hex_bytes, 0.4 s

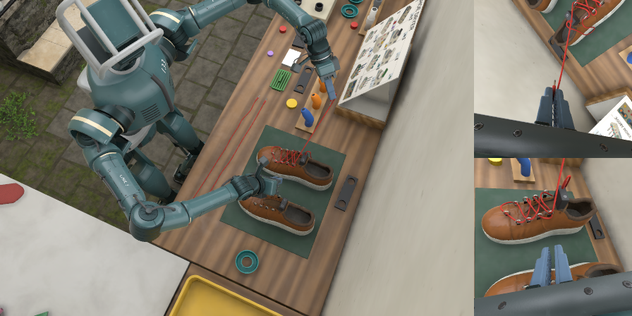R 110 1256 504, 58 71 40, 80 -42 -43, 8. L 278 1052 713, 35 78 -51, -2 55 83, 4. Base. Camera 1392, -2 90 43, 100 2 0

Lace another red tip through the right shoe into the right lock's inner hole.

800800800800800800EB485982F87974E7CE8CAFF7800800800
